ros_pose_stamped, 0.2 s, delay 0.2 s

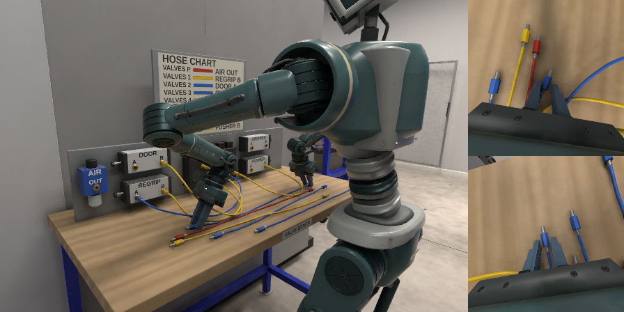R 388 -352 15, 1 -50 -87, -100 -2 0, 20. L 384 253 15, 4 49 -87, 100 -7 0, 21. Base. Camera -284 721 397, 72 -66 -21, -68 -73 1
right_pose: {position: {x: 0.3879, y: -0.3519, z: 0.0154}, orientation: {x: 0.691, y: -0.675, z: 0.184, w: 0.183}}
right_gripper: {position: 0.0203}
left_pose: {position: {x: 0.3842, y: 0.2530, z: 0.0154}, orientation: {x: -0.708, y: -0.658, z: -0.188, w: 0.174}}
left_gripper: {position: 0.0211}
base: {forward: 0.0000, left: 0.0000, turn_left: 0.000}

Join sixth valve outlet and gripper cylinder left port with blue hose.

right_pose: {position: {x: 0.3885, y: -0.3526, z: 0.0134}, orientation: {x: 0.693, y: -0.673, z: 0.184, w: 0.182}}
right_gripper: {position: 0.0000}
left_pose: {position: {x: 0.3856, y: 0.2531, z: 0.0134}, orientation: {x: -0.708, y: -0.659, z: -0.188, w: 0.173}}
left_gripper: {position: 0.0000}
